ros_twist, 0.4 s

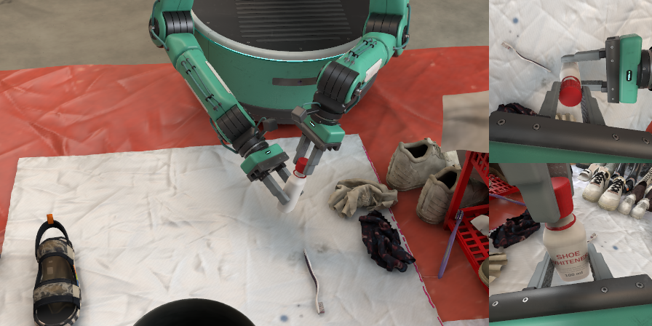R 636 -73 143, 74 54 -39, 66 -67 33, 47. L 621 -48 225, 18 -29 -94, -91 -41 -5, 30. Camera 1734 -335 1335, -71 10 -70, 11 99 3

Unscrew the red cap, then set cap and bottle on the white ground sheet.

right_twist: {linear: {x: 0.000, y: 0.000, z: 0.000}, angular: {x: 0.00, y: 0.00, z: 0.00}}
right_gripper: {position: 0.042}
left_twist: {linear: {x: -0.005, y: 0.045, z: 0.052}, angular: {x: 0.08, y: 0.04, z: 0.00}}
left_gripper: {position: 0.018}
